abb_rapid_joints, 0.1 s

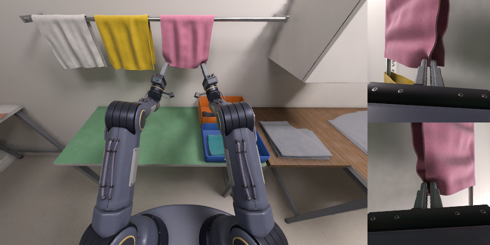R joints -25 57 -39 70 -10 -74 -79, 749 -106 361, 70 32 64, -67 0 74, 5. L joints -23 55 -33 70 -14 -73 -82, 745 98 366, 70 -33 63, 67 -1 -74, 6. Torso joints 387. Base. Head 0 45. Camera 55 0 623, 70 0 -71, 0 -100 0
T_ROB_R: MoveAbsJ [-25.4,57.2,-39.5,69.7,-9.6,-73.7,-79.0], vmax, fine, tool0;
T_ROB_R: g_MoveTo 5.2;
T_ROB_L: MoveAbsJ [-23.3,54.7,-33.3,70.4,-14.0,-72.8,-81.9], vmax, fine, tool0;
T_ROB_L: g_MoveTo 5.8;
Set_torso [386.5];
Set_base [0.0,0.0,0.0];
Set_head [0.1,45.1];

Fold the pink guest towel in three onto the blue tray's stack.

T_ROB_R: MoveAbsJ [-25.5,57.1,-39.5,69.9,-9.7,-73.8,-79.0], vmax, fine, tool0;
T_ROB_R: g_MoveTo 0.2;
T_ROB_L: MoveAbsJ [-23.3,54.7,-33.3,70.3,-14.0,-72.8,-82.0], vmax, fine, tool0;
T_ROB_L: g_MoveTo 1.0;
Set_base [0.1,0.2,0.0];
